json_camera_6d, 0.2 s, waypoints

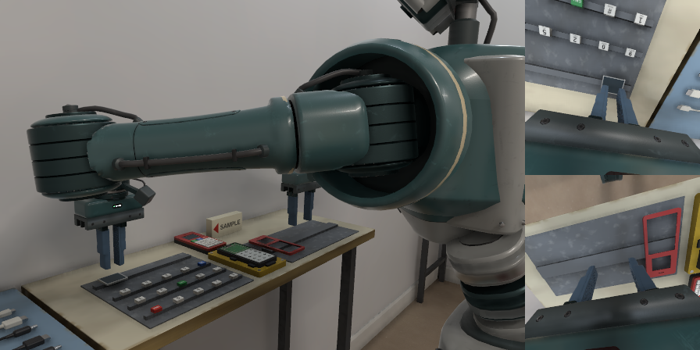R 95 107 1043, -3 99 17, -64 11 -76, 55. L -277 156 766, -3 98 17, -65 12 -75, 16. Base. Camera 341, 2 -98 -17
{"right": {"position": [0.095, 0.107, 1.043], "rotation": [0.766, 0.130, -0.629, -0.642, 0.114, -0.759], "gripper": 0.055}, "left": {"position": [-0.277, 0.156, 0.766], "rotation": [0.763, 0.131, -0.633, -0.646, 0.115, -0.755], "gripper": 0.016}, "base": [0.000, 0.000, 0.000]}

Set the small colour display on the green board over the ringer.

{"right": {"position": [0.095, 0.107, 1.043], "rotation": [0.767, 0.130, -0.629, -0.642, 0.114, -0.759], "gripper": 0.055}, "left": {"position": [-0.277, 0.163, 0.767], "rotation": [0.763, 0.131, -0.633, -0.645, 0.115, -0.755], "gripper": 0.051}, "base": [0.000, 0.000, 0.000]}
